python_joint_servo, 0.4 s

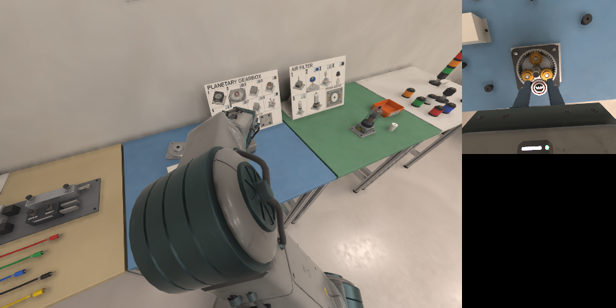R joints 74 -34 106 117 44 53 141, 359 338 166, 10 10 -99, 75 -66 1, 30. Torso joints 483. Base. Head 26 50. Camera -8 184 690, 58 28 -77, 44 -90 0
arm.servo_j([1.300, -0.601, 1.855, 2.034, 0.776, 0.922, 2.461])
arm.gripper.move(0.030)
torso.move(0.483)
base.move(0.000, 0.000, 0.000)
head.move(0.452, 0.873)

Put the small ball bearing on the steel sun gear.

arm.servo_j([1.276, -0.589, 1.845, 2.058, 0.775, 0.911, 2.456])
arm.gripper.move(0.000)
